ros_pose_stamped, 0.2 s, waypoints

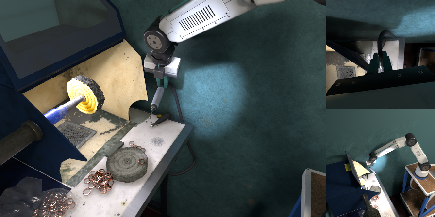R 861 -277 207, 15 -34 -93, -97 -21 -8, 13. Camera 514 396 629, 37 -73 -58, -89 -46 0
pose: {position: {x: 0.8614, y: -0.2765, z: 0.2070}, orientation: {x: 0.760, y: -0.622, z: 0.169, w: 0.084}}
gripper: {position: 0.0125}

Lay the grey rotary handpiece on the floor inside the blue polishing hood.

pose: {position: {x: 0.8809, y: -0.2756, z: 0.2508}, orientation: {x: 0.755, y: -0.627, z: 0.157, w: 0.110}}
gripper: {position: 0.0000}
